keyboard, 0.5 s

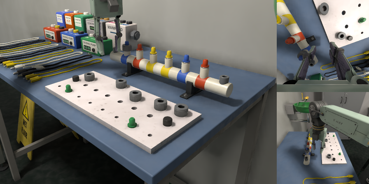R -93 200 748, 0 100 0, -93 0 -37, 42. Base. Camera 1099, -1 43 90, 100 2 0

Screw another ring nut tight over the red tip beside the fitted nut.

> a40 f26 s39 q54
